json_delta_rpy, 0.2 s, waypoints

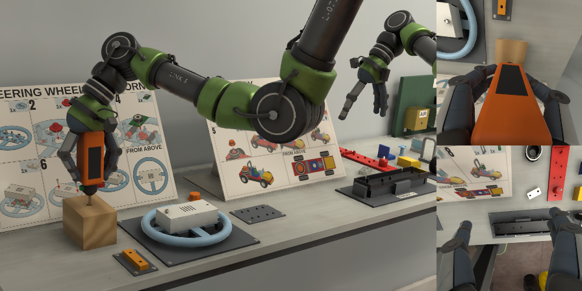R 619 -139 193, 14 5 -99, 30 -95 0, 126, tips 0 -75 146, 12 74 147, -12 74 147. L 402 596 133, 0 0 -100, -30 95 1, 36, tips 0 27 145, 12 -26 147, -12 -26 146. Base. Camera -691 721 524, 90 -32 -28, -31 -95 7

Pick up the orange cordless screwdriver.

{"right": {"position": {"x": 0.2, "y": 0.1, "z": -0.1}, "rotation": {"roll": 0.1, "pitch": 0.0, "yaw": 0.0}}, "left": {"position": {"x": 0.0, "y": -0.1, "z": 0.3}, "grip": 0.16, "thumb": {"thumb_x": 0.0, "thumb_y": -30.4, "thumb_z": -13.3}, "index": {"index_x": 0.0, "index_y": 26.1, "index_z": -9.1}, "middle": {"middle_x": 0.0, "middle_y": 26.1, "middle_z": -9.1}}}
